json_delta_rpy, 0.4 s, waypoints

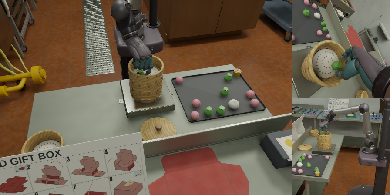R 557 -44 193, 8 -12 -99, 82 57 0, 30, tips 15 16 124, 15 78 125, 6 44 69, -10 41 61, -22 40 56. Base. Camera 1258 -171 775, -68 14 -72, 21 98 0

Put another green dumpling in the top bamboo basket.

{"arm": {"position": {"x": 8.9, "y": 94.2, "z": 43.1}, "rotation": {"roll": 4.3, "pitch": 3.1, "yaw": 1.5}, "grip": 0.34, "thumb": {"thumb_x": 0.2, "thumb_y": -2.4, "thumb_z": -0.1}, "index": {"index_x": 0.1, "index_y": 1.8, "index_z": -0.1}, "middle": {"middle_x": 0.0, "middle_y": 0.0, "middle_z": 4.8}, "ring": {"ring_x": 0.0, "ring_y": 0.0, "ring_z": 4.0}, "little": {"little_x": -0.1, "little_y": 0.2, "little_z": 3.3}}, "base": {"forward": 0.2, "left": 0.0, "turn_left": 0.0}}
